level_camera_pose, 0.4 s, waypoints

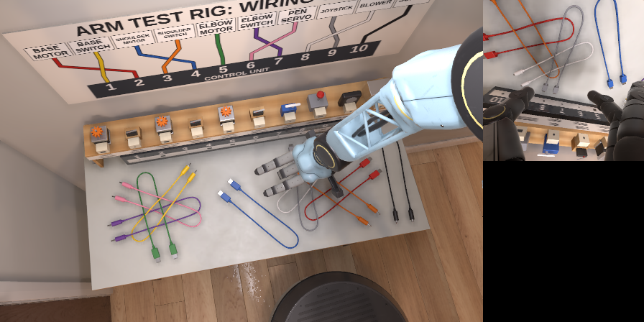R 173 1012 301, -10 99 14, -92 -4 -39, 101, tips 0 -68 176, 30 121 160, 0 57 178, -30 121 160. Base. Camera 1157, 0 96 30, 100 0 0
R543753325490599514408496461101t500500500i500500500m500500500r500500500 B500500500

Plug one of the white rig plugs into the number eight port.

R540770338488598517409496459071t500514500i500504497m500482489r500504497
